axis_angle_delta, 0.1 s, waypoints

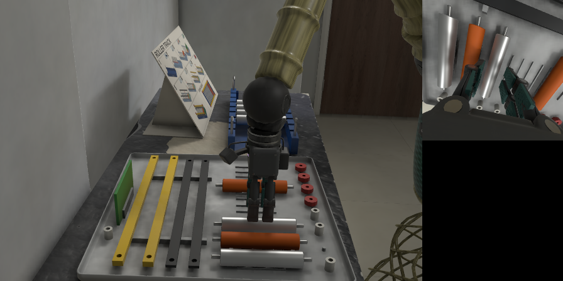R 608 189 826, 0 -1 -100, -5 -100 1, 42. Base. Camera 720 989 1335, -1 -91 -41, -100 1 1

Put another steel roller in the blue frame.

position: -0.1 -0.1 -1.2; rotation: -0.98 -0.13 0.14 0.2
base: 0.0 0.0 0.0
